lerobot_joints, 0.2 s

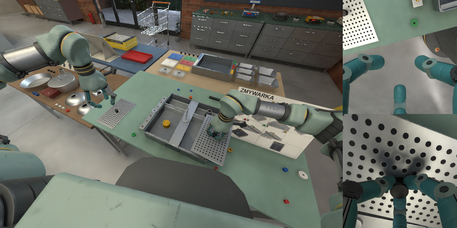R joints 78 37 -91 115 -135 105 74, 430 -147 130, 0 0 -100, -88 47 0, 13, tips 0 -15 146, 12 7 146, -13 7 146. L joints 107 71 -97 114 -121 118 -86, 409 385 289, 0 0 -100, 0 -100 0, 46, tips 0 31 147, 27 -16 147, -27 -15 147. Torso joints 481. Base. Camera 101 16 661, 62 12 -78, 20 -98 0
{"right_j1.pos": 78.1, "right_j2.pos": 37.2, "right_j3.pos": -91.4, "right_j4.pos": 115.4, "right_j5.pos": -135.2, "right_j6.pos": 104.7, "right_j7.pos": 74.1, "right_grip.pos": 9, "right_thumb_x.pos": 0.0, "right_thumb_y.pos": -14.7, "right_thumb_z.pos": 145.8, "right_index_x.pos": 11.5, "right_index_y.pos": 7.3, "right_index_z.pos": 145.9, "right_middle_x.pos": -13.0, "right_middle_y.pos": 7.5, "right_middle_z.pos": 146.4, "left_j1.pos": 106.7, "left_j2.pos": 70.9, "left_j3.pos": -97.0, "left_j4.pos": 114.1, "left_j5.pos": -121.2, "left_j6.pos": 117.7, "left_j7.pos": -86.2, "left_grip.pos": 32, "left_thumb_x.pos": 0.0, "left_thumb_y.pos": 30.7, "left_thumb_z.pos": 146.6, "left_index_x.pos": 27.1, "left_index_y.pos": -15.8, "left_index_z.pos": 146.7, "left_middle_x.pos": -26.8, "left_middle_y.pos": -15.4, "left_middle_z.pos": 146.7, "t1.pos": 481.3, "forward.pos": 0.0, "left.pos": 0.0, "turn_left.pos": 0.0}

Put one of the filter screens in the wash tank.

{"right_j1.pos": 77.5, "right_j2.pos": 28.4, "right_j3.pos": -91.0, "right_j4.pos": 107.8, "right_j5.pos": -135.7, "right_j6.pos": 104.4, "right_j7.pos": 74.9, "right_grip.pos": 17, "right_thumb_x.pos": 0.0, "right_thumb_y.pos": 13.0, "right_thumb_z.pos": 128.0, "right_index_x.pos": -20.2, "right_index_y.pos": -11.8, "right_index_z.pos": 118.1, "right_middle_x.pos": 20.9, "right_middle_y.pos": -13.4, "right_middle_z.pos": 117.5, "left_j1.pos": 106.7, "left_j2.pos": 71.0, "left_j3.pos": -97.0, "left_j4.pos": 114.2, "left_j5.pos": -121.2, "left_j6.pos": 117.7, "left_j7.pos": -86.2, "left_grip.pos": 32, "left_thumb_x.pos": 0.0, "left_thumb_y.pos": 30.9, "left_thumb_z.pos": 146.7, "left_index_x.pos": 26.7, "left_index_y.pos": -15.5, "left_index_z.pos": 146.1, "left_middle_x.pos": -26.4, "left_middle_y.pos": -15.1, "left_middle_z.pos": 146.1, "t1.pos": 481.3, "forward.pos": 0.0, "left.pos": 0.0, "turn_left.pos": 0.0}
